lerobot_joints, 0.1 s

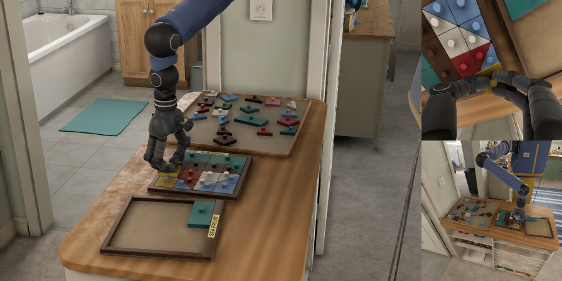R joints 90 25 -110 91 -71 0 97, 780 -102 66, -1 0 -100, 50 86 0, 2, tips 0 -14 158, 15 10 160, -15 10 159. Torso joints 831. Base. Camera 439 1244 777, 15 -90 -42, -99 -16 -2
{"j1.pos": 90.5, "j2.pos": 24.6, "j3.pos": -110.3, "j4.pos": 91.4, "j5.pos": -70.9, "j6.pos": 0.2, "j7.pos": 96.9, "grip.pos": 1, "thumb_x.pos": 0.0, "thumb_y.pos": -14.4, "thumb_z.pos": 158.0, "index_x.pos": 15.2, "index_y.pos": 10.5, "index_z.pos": 159.6, "middle_x.pos": -15.2, "middle_y.pos": 10.0, "middle_z.pos": 159.4, "t1.pos": 830.8, "forward.pos": 0.0, "left.pos": 0.0, "turn_left.pos": 0.0}

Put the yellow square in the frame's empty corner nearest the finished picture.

{"j1.pos": 90.0, "j2.pos": 18.3, "j3.pos": -109.8, "j4.pos": 85.1, "j5.pos": -71.0, "j6.pos": 1.6, "j7.pos": 97.2, "grip.pos": 0, "thumb_x.pos": 0.0, "thumb_y.pos": -13.3, "thumb_z.pos": 157.6, "index_x.pos": 15.2, "index_y.pos": 8.8, "index_z.pos": 159.0, "middle_x.pos": -15.2, "middle_y.pos": 9.8, "middle_z.pos": 159.5, "t1.pos": 827.7, "forward.pos": 0.0, "left.pos": 0.0, "turn_left.pos": 0.0}
